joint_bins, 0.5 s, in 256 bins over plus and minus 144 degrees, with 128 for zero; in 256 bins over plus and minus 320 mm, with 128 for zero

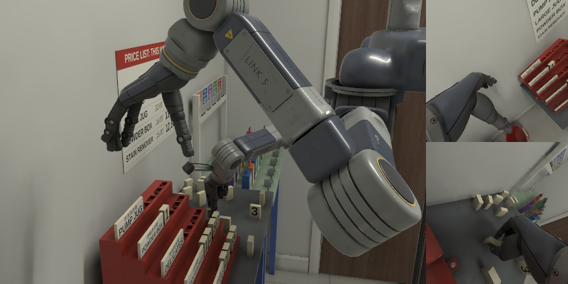R joints 16 54 -88 83 21 -106 117, 492 -96 47, 0 0 -100, 59 -81 0, 3, tips 15 32 124, 16 58 125, 7 44 73, -10 40 65, -21 39 59. L joints 92 88 -44 104 92 -99 11, 373 418 411, 0 0 -100, -100 0 0, 96, tips 15 12 123, 21 -106 124, 4 -106 125, -13 -107 122, -28 -104 102. Torso joints 634. Base. Camera 44 961 610, 37 -88 -30, -92 -39 0

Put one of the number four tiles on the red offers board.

126 134 131 136 133 123 124 0 128 129 128 128 127 128 128 128 127 128 128 127 128 128 127 128 128 128 128 128 128 128 255 128 128 128 128 128 128 128 128 128 128 128 128 128 128 128 128 128 128 128
